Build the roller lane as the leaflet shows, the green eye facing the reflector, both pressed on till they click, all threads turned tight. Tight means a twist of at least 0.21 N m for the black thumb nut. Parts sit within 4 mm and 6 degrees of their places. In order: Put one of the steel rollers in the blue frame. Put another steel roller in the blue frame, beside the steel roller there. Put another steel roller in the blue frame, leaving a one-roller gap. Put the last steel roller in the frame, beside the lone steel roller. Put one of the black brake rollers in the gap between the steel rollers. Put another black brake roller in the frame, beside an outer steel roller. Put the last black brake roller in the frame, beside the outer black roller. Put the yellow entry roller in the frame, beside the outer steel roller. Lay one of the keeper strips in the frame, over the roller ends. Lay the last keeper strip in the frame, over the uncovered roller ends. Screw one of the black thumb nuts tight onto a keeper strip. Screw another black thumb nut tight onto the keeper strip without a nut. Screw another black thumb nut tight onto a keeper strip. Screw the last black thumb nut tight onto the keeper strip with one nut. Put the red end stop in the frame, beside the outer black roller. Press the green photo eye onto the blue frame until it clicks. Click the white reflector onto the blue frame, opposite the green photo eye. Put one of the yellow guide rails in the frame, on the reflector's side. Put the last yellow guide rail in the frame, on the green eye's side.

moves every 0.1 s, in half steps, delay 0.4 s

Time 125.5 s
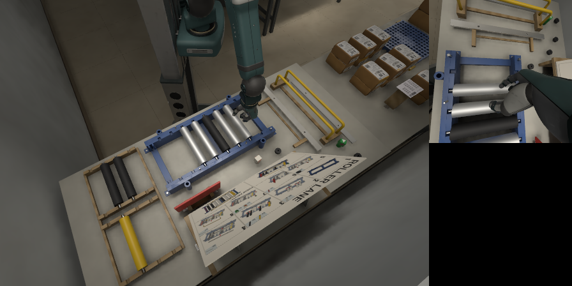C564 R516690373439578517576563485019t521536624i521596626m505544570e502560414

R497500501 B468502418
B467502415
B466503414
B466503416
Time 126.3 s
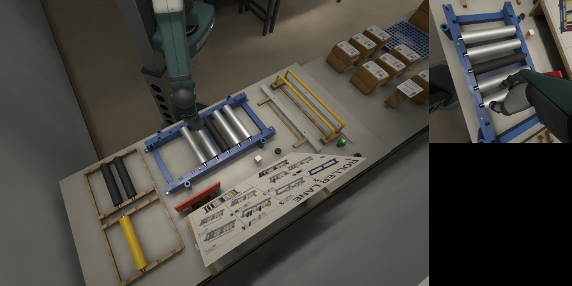C564 R456690367450578538566563459019t521536624i521596626m505544570e456561410

R504500499 B487501469
B493501486
hold
R504500499
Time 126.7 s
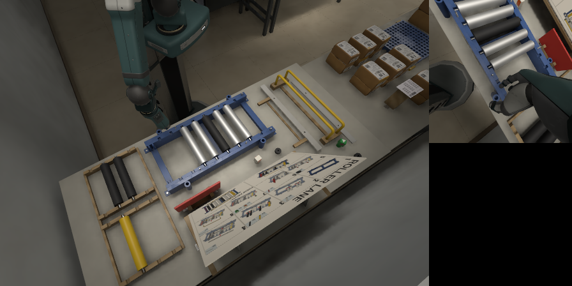C564 R427690372458578546558563447019t521536624i521596626m505544570e436561414

hold
hold
hold
R490502483498514502500 B500500500
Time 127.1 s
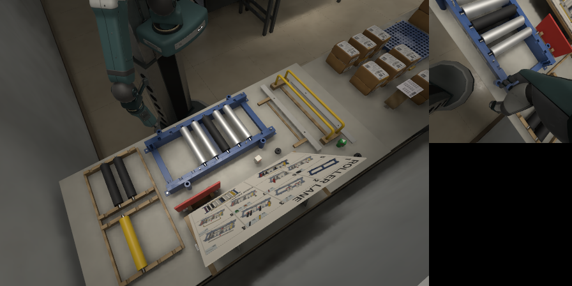C564 R421690374460578548555563445019t521536624i521596626m505544570e433561415

R480506465496532501500
R468508448496548503500
R462510437494556503500
R459510430492560503500
